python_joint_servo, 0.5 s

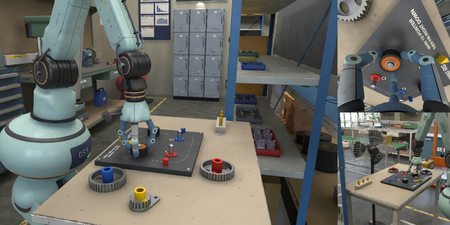R joints 22 14 130 7 28 -133, 317 -133 39, 0 0 -100, -27 96 0, 53, tips 0 -38 146, 23 14 147, -34 20 147. Torso joints 252. Base. Camera 573 -834 359, -21 94 -27, 98 22 0
arm.servo_j([0.376, 0.238, 2.266, 0.123, 0.494, -2.328])
arm.gripper.move(0.053)
arm.move_thumb(0.000, -0.038, 0.146)
arm.move_index(0.023, 0.014, 0.147)
arm.move_middle(-0.034, 0.020, 0.147)
torso.move(0.252)
base.move(0.000, 0.000, 0.000)

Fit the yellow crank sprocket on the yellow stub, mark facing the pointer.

arm.gripper.move(0.066)
arm.move_thumb(0.000, -0.041, 0.146)
arm.move_index(0.036, 0.020, 0.147)
arm.move_middle(-0.036, 0.021, 0.147)
